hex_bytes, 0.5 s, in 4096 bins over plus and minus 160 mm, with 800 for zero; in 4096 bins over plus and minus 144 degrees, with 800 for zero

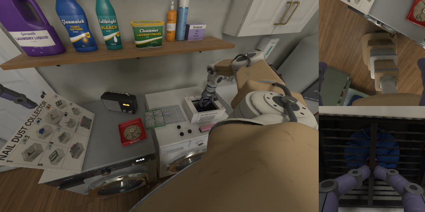R 333 555 576, -1 100 1, -98 0 -19, 2, tips 0 -10 145, 0 9 146. L -341 159 119, 0 100 0, 71 0 71, 126, tips 0 75 146, 0 -74 147. Base. Head -45 44. Camera 644, 0 70 72, 100 0 0

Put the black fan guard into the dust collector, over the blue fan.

7FF808889800800800FFF80078284D8008CA8758017FF800800800800000800800800800800800800800800800800
